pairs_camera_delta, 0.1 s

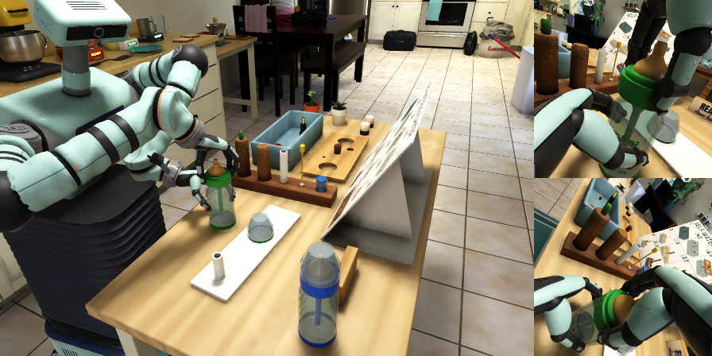R -111 -7 808, 3 87 50, 84 -29 46, 51, tips 12 7 105, 18 70 105, 3 72 105. L -110 54 842, 58 75 -32, -76 35 -54, 53, tips 13 -8 105, 17 -73 105, 3 -74 105. Base. Camera 1331, -4 -86 -51

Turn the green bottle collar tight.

R: position x=+2 y=+0 z=+0 rotation rx=+0.8 ry=+20.7 rz=+12.1 grip=-15 thumb thumb_x=+1 thumb_y=+19 thumb_z=-2 index index_x=+0 index_y=-11 index_z=-1 middle middle_x=+0 middle_y=-6 middle_z=-1 | L: position x=+0 y=+0 z=+0 rotation rx=+0.1 ry=+0.0 rz=+0.0 grip=-15 thumb thumb_x=+4 thumb_y=-47 thumb_z=-17 index index_x=+0 index_y=+32 index_z=-7 middle middle_x=+0 middle_y=+18 middle_z=-3 | base forward=+0 left=+0 turn_left=+0.0
